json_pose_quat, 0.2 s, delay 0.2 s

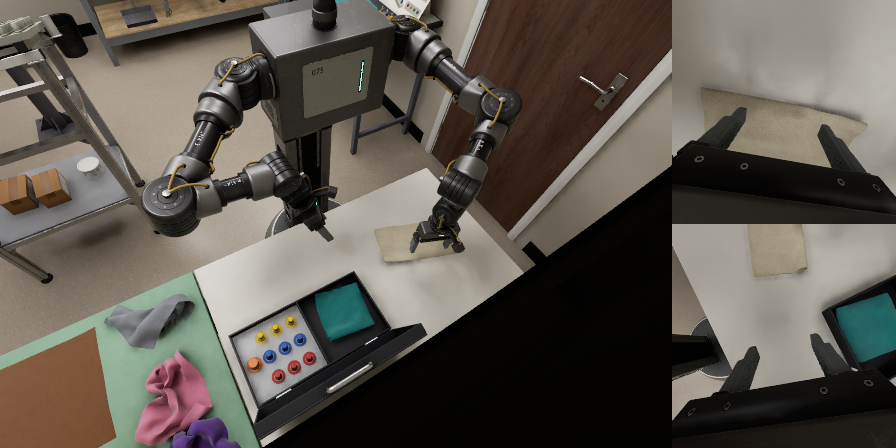R 389 -171 971, 24 38 -89, 96 -24 16, 72. L 564 108 898, 1 0 -100, -34 -94 0, 100. Base. Camera 865 -448 1835, -46 30 -84, 49 87 5
{"right": {"position": [0.389, -0.171, 0.971], "rotation": [0.073, -0.755, -0.613, -0.221], "gripper": 0.072}, "left": {"position": [0.564, 0.108, 0.898], "rotation": [0.001, -0.985, 0.171, -0.003], "gripper": 0.100}, "base": [0.000, 0.000, 0.000]}

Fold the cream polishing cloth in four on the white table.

{"right": {"position": [0.389, -0.172, 0.971]}, "left": {"position": [0.565, 0.106, 0.897], "rotation": [-0.001, -0.987, 0.163, 0.001]}, "base": [0.000, 0.000, 0.001]}
